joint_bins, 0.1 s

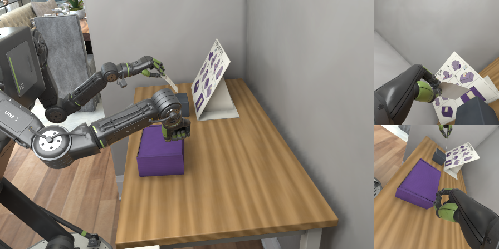R joints 59 29 -44 67 83 -82 -55, 570 -158 140, -1 -1 -100, 19 98 -1, 0, tips 32 78 94, 29 110 121, 6 40 64, -10 38 59, -22 37 55. L joints 0 12 9 124 -15 -40 10, 520 359 214, 69 39 -61, -65 -3 -76, 0, tips 15 -40 124, 24 -50 126, 6 -51 125, -10 -42 56, -22 -42 51. Torso joints 458. Base. Camera 621 -1114 701, 0 89 -45, 100 -3 -6

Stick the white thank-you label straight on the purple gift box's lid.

128 128 128 128 128 128 128 0 128 128 128 128 128 128 128 128 128 128 128 128 128 128 128 127 125 113 131 108 122 141 0 128 128 128 128 128 128 128 128 128 128 128 128 128 128 128 128 128 128 128
